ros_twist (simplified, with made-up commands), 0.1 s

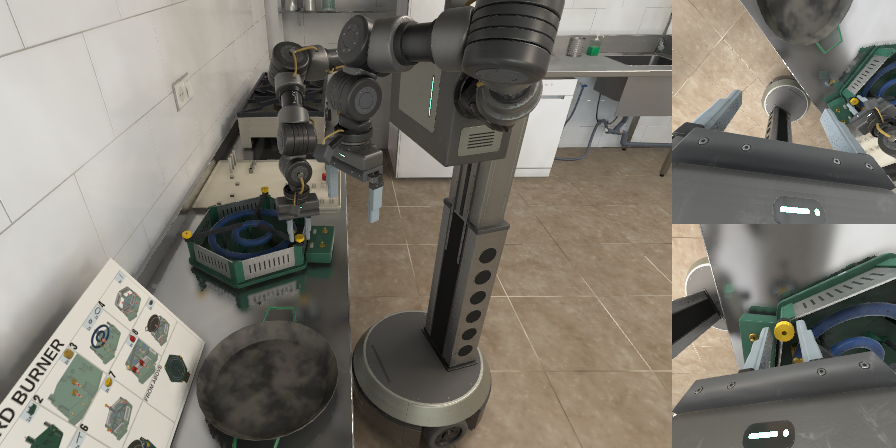R 474 30 124, 0 0 -100, 100 -4 0, 35. L 418 324 384, 0 0 -100, 38 -93 0, 110. Base. Camera 643 986 790, -23 -81 -54, -96 28 -1

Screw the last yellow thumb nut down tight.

right_twist: {linear: {x: 0.000, y: 0.000, z: 0.000}, angular: {x: 0.02, y: -0.01, z: 2.28}}
right_gripper: {position: 0.035}
left_twist: {linear: {x: 0.000, y: 0.000, z: 0.000}, angular: {x: 0.00, y: 0.00, z: 0.00}}
left_gripper: {position: 0.110}
cmd_vel: {linear: {x: 0.000, y: 0.000}, angular: {z: 0.00}}
